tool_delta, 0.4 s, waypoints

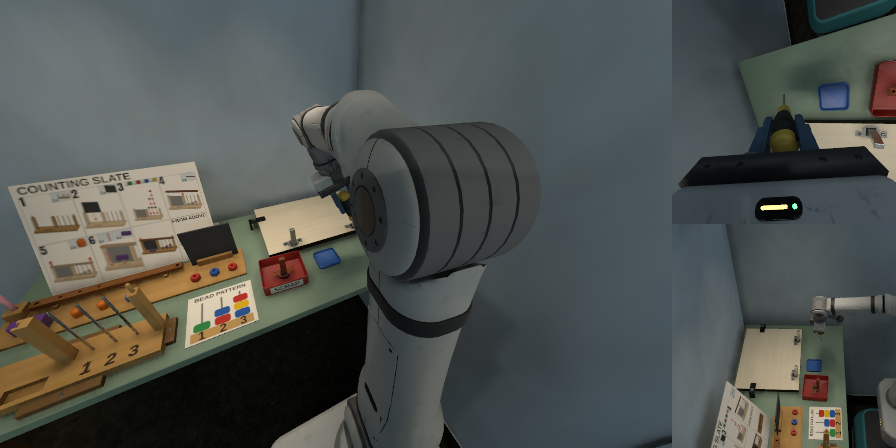R 33 310 526, 36 92 14, -88 39 -29, 31. Base. Camera 515, 0 58 82, 100 0 0

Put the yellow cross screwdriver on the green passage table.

R538462521515505414469 B500500500
